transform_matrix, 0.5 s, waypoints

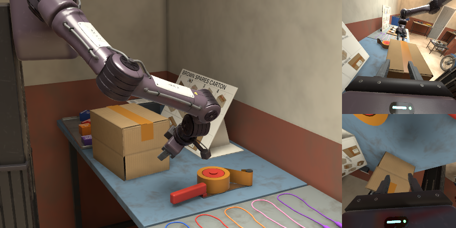R 390 -127 952, -30 71 -64, -65 -64 -40, 50. L 281 255 1061, 29 -91 -29, -93 -34 14, 50. Base. Camera 162 -1505 1511, 17 94 -30, 98 -18 -1
right matrix: 0.695 -0.653 -0.302 0.390 -0.295 -0.642 0.708 -0.127 -0.656 -0.402 -0.639 0.952; gripper: 0.050
left matrix: 0.224 -0.931 0.287 0.281 -0.230 -0.337 -0.913 0.255 0.947 0.138 -0.289 1.061; gripper: 0.050
base: 0.000 0.000 0.000

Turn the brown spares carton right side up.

right matrix: 0.113 -0.933 -0.341 0.352 -0.211 -0.358 0.909 -0.072 -0.971 -0.031 -0.238 0.969
left matrix: 0.074 -0.938 0.340 0.215 -0.192 -0.348 -0.918 0.267 0.979 0.003 -0.206 0.975
